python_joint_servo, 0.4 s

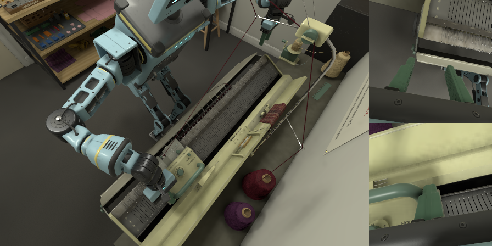R joints 115 79 -90 99 -104 58 25, 564 -503 883, 50 -2 -87, -3 -100 0, 0. L joints 126 80 -79 117 98 -103 36, 413 414 984, 3 -1 -100, -2 -100 1, 52. Torso joints 363. Base. Camera 667 -563 1673, -31 38 -87, 76 65 1
right.servo_j([2.014, 1.387, -1.563, 1.728, -1.814, 1.018, 0.439])
right.gripper.move(0.000)
left.servo_j([2.204, 1.402, -1.378, 2.040, 1.717, -1.797, 0.634])
left.gripper.move(0.052)
torso.move(0.363)
base.move(0.000, 0.000, 0.000)

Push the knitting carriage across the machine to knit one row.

right.servo_j([2.100, 1.300, -1.670, 1.889, -1.881, 0.987, 0.647])
left.servo_j([2.207, 1.402, -1.375, 2.034, 1.719, -1.801, 0.629])
torso.move(0.361)
